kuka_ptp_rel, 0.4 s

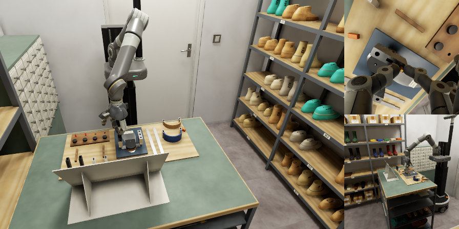R joints -24 46 -41 99 19 59 103, 610 -64 126, -5 -3 -100, -87 -49 5, 6, tips 0 -16 176, 30 104 172, 0 14 178, -30 105 172. Torso joints 863. Base. Camera 1594 -71 858, -80 25 -55, 27 96 4

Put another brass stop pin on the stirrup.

GRIP(20.3)
SET_thumb({thumb_x 0.0, thumb_y -6.6, thumb_z -0.2})
SET_index({index_x 0.0, index_y 15.1, index_z -10.1})
SET_middle({middle_x 0.0, middle_y 5.4, middle_z -0.3})
SET_ring({ring_x 0.0, ring_y 14.1, ring_z -9.2})
